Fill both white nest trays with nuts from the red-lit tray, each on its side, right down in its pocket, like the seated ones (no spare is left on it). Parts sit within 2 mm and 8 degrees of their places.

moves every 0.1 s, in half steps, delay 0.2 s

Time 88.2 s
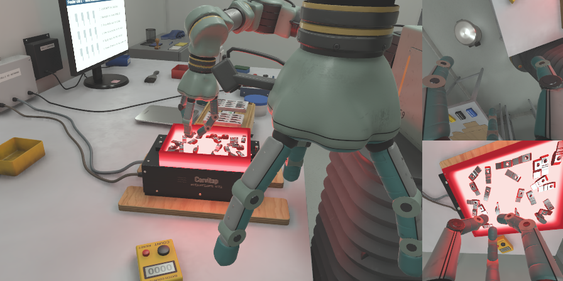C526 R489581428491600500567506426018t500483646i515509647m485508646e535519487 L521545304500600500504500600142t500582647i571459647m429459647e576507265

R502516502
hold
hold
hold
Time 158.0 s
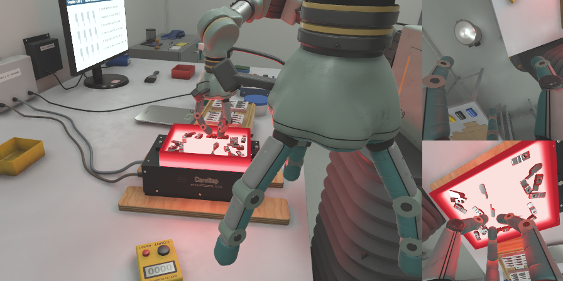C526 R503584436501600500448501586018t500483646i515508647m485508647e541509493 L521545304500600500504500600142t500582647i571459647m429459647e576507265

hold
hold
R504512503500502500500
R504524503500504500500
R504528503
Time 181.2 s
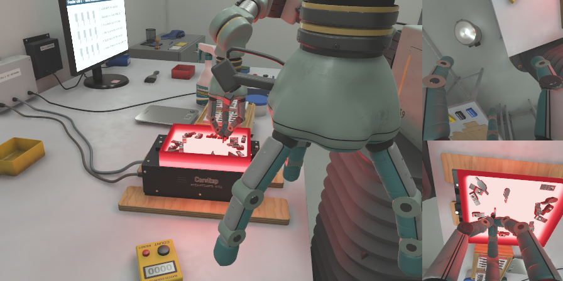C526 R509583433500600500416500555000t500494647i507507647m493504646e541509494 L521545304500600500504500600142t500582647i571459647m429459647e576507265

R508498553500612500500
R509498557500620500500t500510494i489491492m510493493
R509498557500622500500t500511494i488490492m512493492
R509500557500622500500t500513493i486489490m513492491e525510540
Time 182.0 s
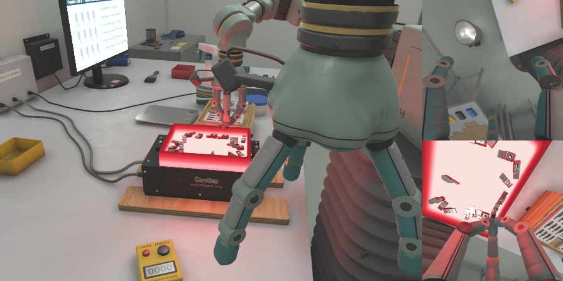C526 R511582449500600500526500597000t500494647i507507647m493504646e549512507 L521545304500600500504500600142t500582647i571459647m429459647e576507265

R508502554502622500500
R508502554502622500500
R508504554500622500500
R510504555500624500500
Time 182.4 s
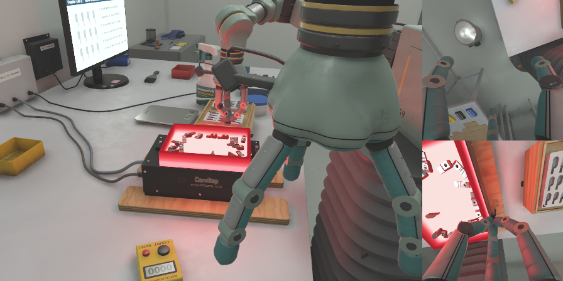C526 R512583458500600500582500558000t500494647i507507647m493504646e553515513 L521545304500600500504500600142t500582647i571459647m429459647e576507265

R509506557500624500500
R509504557502624500500
R507506556502622500500
R508506554502622500500
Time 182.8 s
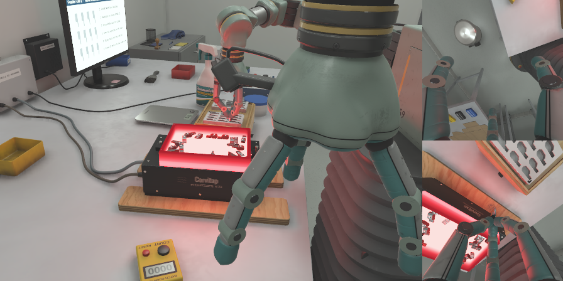C526 R513584467501600500600499492000t500494647i507507647m493504646e559518520 L521545304500600500504500600142t500582647i571459647m429459647e576507265

R508508554502622500500e528520526
R510508555502624500500e530518526
R510510555502624500500e528520524
R510512555500622500500e530522524
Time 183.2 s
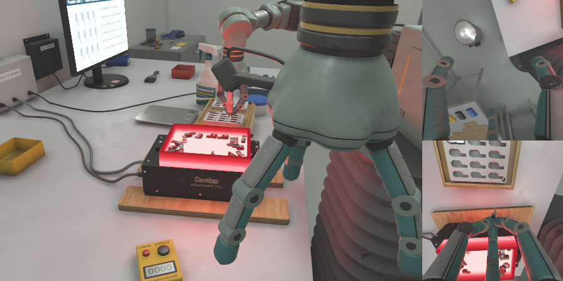C526 R514586476501600501572500431000t500494647i507507647m493504646e564522525 L521545305500600500504500600142t500582647i571459647m429459647e576507265

R508514554500622500500
R508514554502622500500
R508516554502622500500
R508520551502612500500
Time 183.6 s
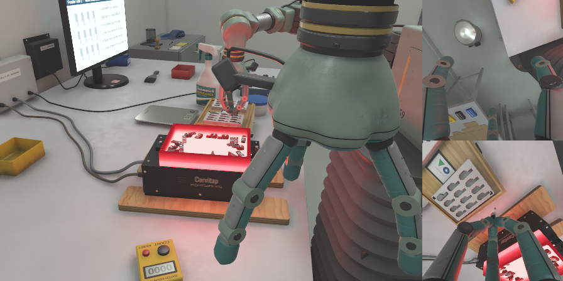C526 R515588485501600500511500401000t500494647i507507647m493504646e569526529 L521545305500600500505500600142t500582647i571459647m429459647e576507265

R508522544502598502500
R508524534502578500500
R505524525502560500500
R503520517500538500500t500509495i490492493m509494494
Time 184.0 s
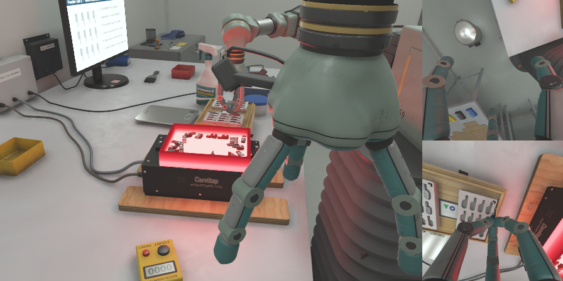C526 R516592493501600501452501412000t500494647i507507647m493504646e574530532 L521545305500600500505500600142t500582647i571459647m429459647e576507265

R502516509
R502508502500508502500
hold
hold
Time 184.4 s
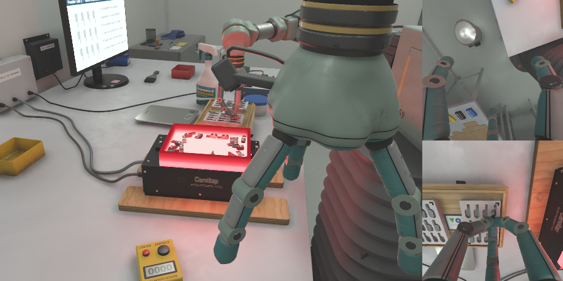C526 R517595496501600500434501425000t500494647i507507647m493504646e576533533 L521545305500600500504500600142t500582647i571459647m429459647e576507265

R502498500
R502498500500500500500
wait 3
R502496498
hold
hold
R502502498
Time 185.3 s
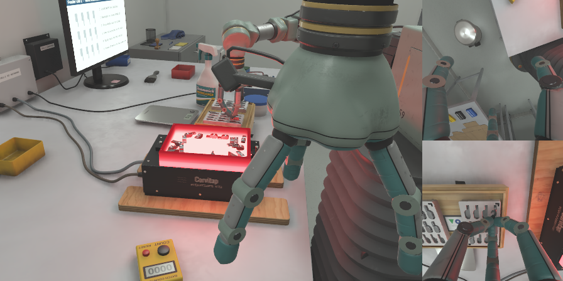C526 R517596496501600501434501425000t500494647i507507647m493504646e576533533 L521545305500600500504500600142t500582647i571459647m429459647e576507265

R502506498
R502508498
R502508498502498500500
R502508500
R502508500
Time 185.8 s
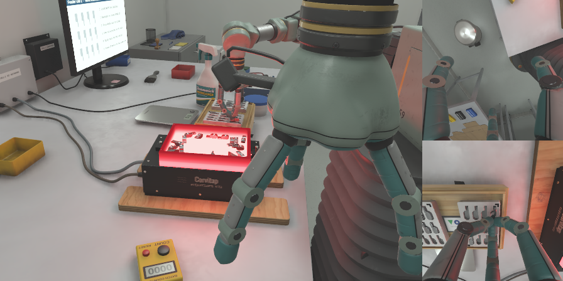C526 R517597496501600501434501425000t500494647i507507647m493504646e576534533 L521545305500600500504500600142t500582647i571459647m429459647e576507265

R502506500500500500500
R502504500
hold
hold
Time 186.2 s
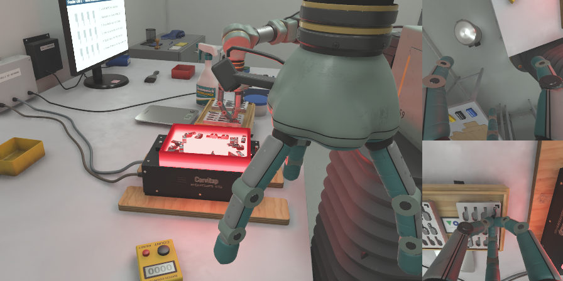C526 R517598496501600501434502425000t500494647i507507647m493504646e575534533 L521545305500600500504500600142t500582647i571459647m429459647e576507265

hold
R502498498i491492494
Rt500505497i494494496m506496496
Rt500498499i500497498m499500499
Rt500493499i505500499m495503500
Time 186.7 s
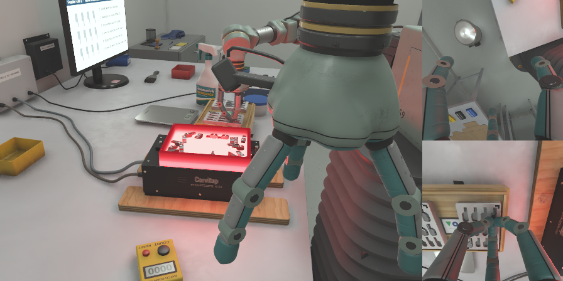C526 R517599496501600501434501425000t500494647i507507647m493504646e575534533 L521545305500600500504500600142t500582647i571459647m429459647e576507265

Rt500493500i506501500
hold
Rt500495501i504502501m496502501
R502494500t500496500i503502500m496502500
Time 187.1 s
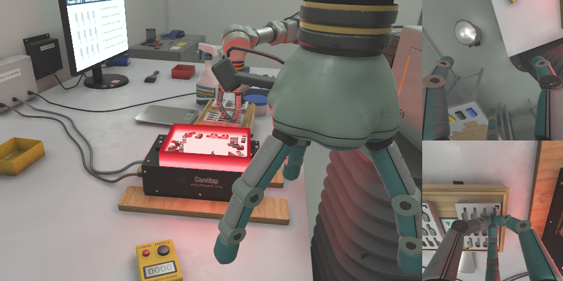C526 R517599496501600501434501425009t500487646i511506646m489506646e575534533 L521545305500600500504500600142t500582647i571459647m429459647e576507265

R502490500
R502480500m498501500
R501470496500494500500
R488454477499464504500
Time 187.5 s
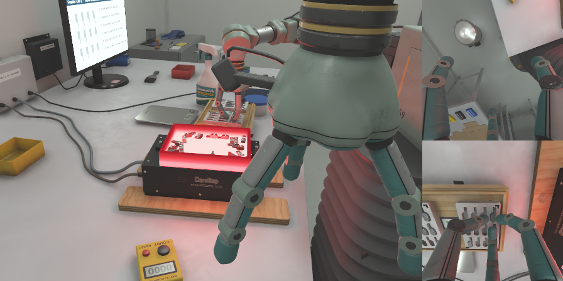C526 R517598496501600501434501425017t500483647i514508646m486508646e575534533 L521545305500600500504500600142t500582647i571459647m429459647e576507265

R474444454499428506500e467466479
R464446434500400510500e453460468
R460456425502386511500
R460468423504380511500
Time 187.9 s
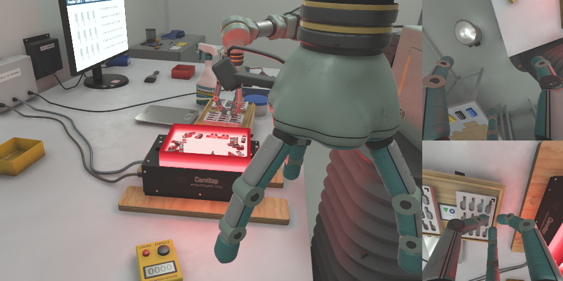C526 R514591491499600501453500412018t500483647i515508646m485509646e574531532 L521545305500600500504500600142t500582647i571459647m429459647e576507265

R458474423506378511500
R460480423508378512500
R458482423509378514500
R458484423511378514500
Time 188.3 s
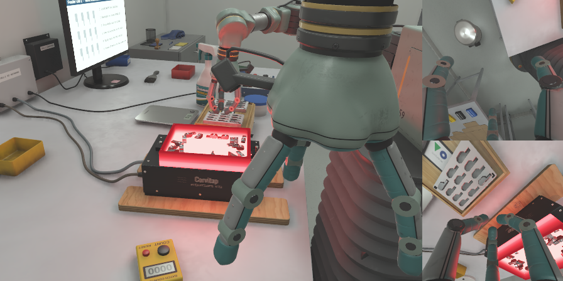C526 R507586479492600500518501402018t500483647i515508646m485509646e565526526 L521545304500600500504500600142t500582647i571459647m429459647e576507265

R458486423514378513500
R458488423516378513500
R458488423518380514500
R458490423519380516500e454476444
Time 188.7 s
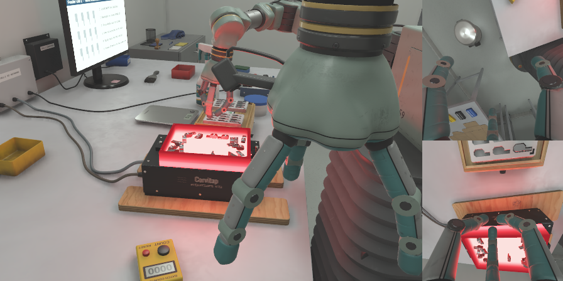C526 R499584466486599499576510436018t500483647i515508646m485509646e557522519 L521545305500600500505500600142t500582647i571459647m429459647e576507265

R458490423519380516500
R458492423524380515500
R460494423526380515500
R460496423528382516500
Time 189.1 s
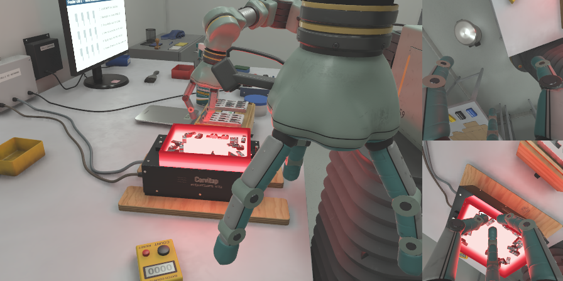C526 R491583454479598498598521499018t500483647i515508646m485509646e550518510 L521545304500600500504500600142t500582647i571459647m429459647e576507265

R460496425527384518500
R462498432528394516500
R467498441526406515500
R475500452522424512500
